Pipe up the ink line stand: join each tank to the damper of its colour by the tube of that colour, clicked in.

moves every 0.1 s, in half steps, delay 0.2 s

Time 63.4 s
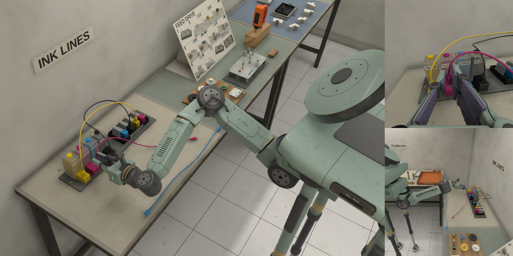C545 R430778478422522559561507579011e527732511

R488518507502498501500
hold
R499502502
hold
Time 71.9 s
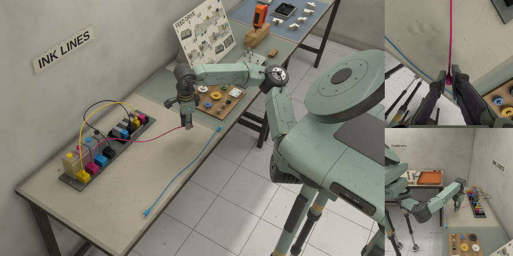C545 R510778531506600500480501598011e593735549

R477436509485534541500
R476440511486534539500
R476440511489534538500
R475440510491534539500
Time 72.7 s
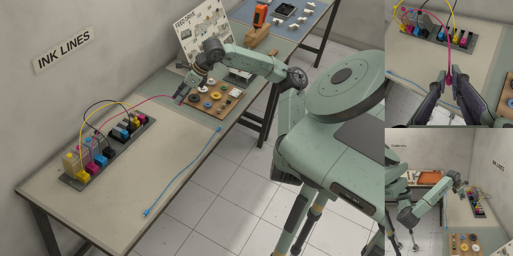C545 R500749535449586495522519596011e612736549

R463448519502536540500e522492493
R461452522507536540500e518486490
R459462523515532539500e511482491
R453474524525526538500
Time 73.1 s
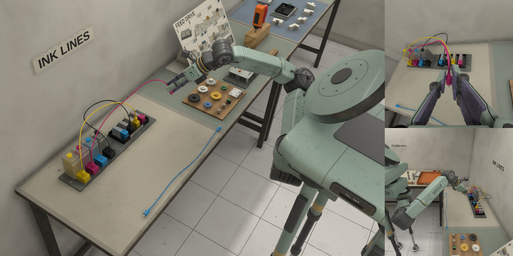C545 R493738539428568510540529587011e618735547

R452494526535512535500
R453514524541500532500
R458534520543488526500
R463552516543480519500
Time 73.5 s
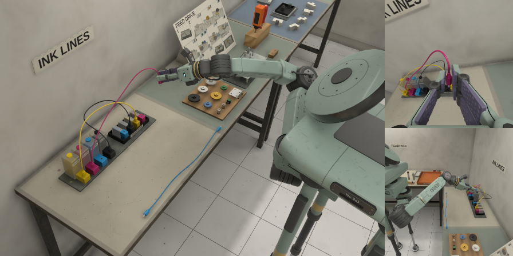C545 R484732544416544533547527584011e618733546

R463578516538476515500e502600526
R465600513530476513500e496614521
R468620512519484508500e491624518
R472624510
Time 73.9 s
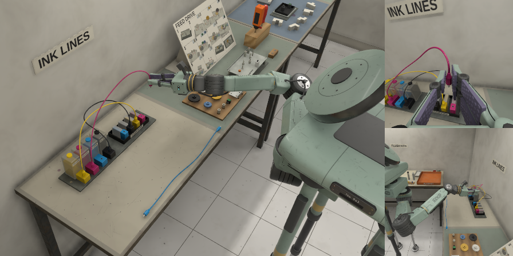C545 R475742548407520531533507594011e618747551

R476618508
R481606507e477620492
R485580505e484606487
R489552502e486582486
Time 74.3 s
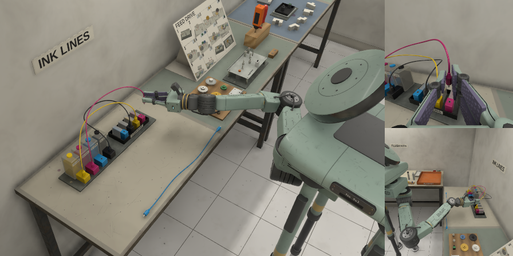C545 R469767550404514526526500597011e615773553

R493524503e494544491
hold
hold
hold
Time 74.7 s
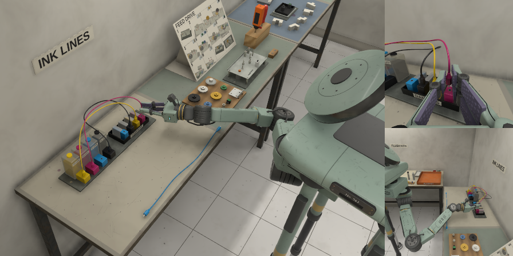C545 R467779551405515526526500596011e612790550

hold
R500506500
R499512502e497526493
R498514503e497534491
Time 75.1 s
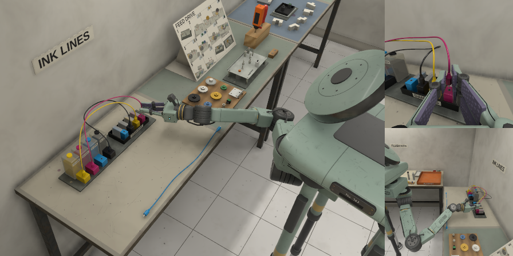C545 R467779551405515526526500596011e612790550

R496514502e492532490
R497512501
R498514499
R498514499
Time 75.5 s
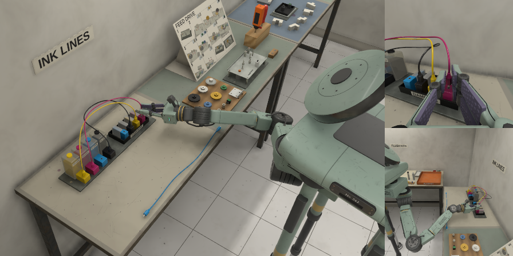C545 R466781551405515526526500596011e611796549

R500518500501500498500
R500522500501500496500
R498526499497500493500
R497532501
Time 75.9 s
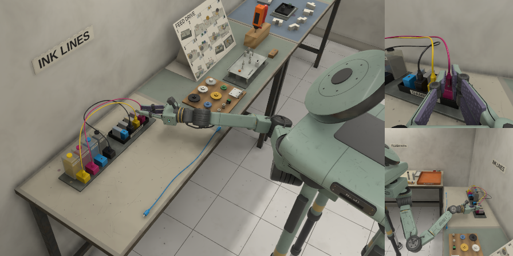C545 R466783551404514526526500596011e611799548

R497536501497500491500
R497542501495500489500
R497540501495500489500
hold
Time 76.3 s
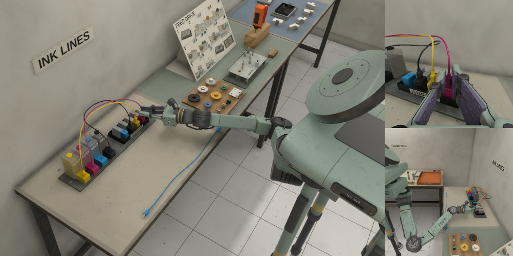C545 R466784551404514526526499596011e611800547

R497538501
R497530501
R497520501496500492500
R498508499496500495500e501486506
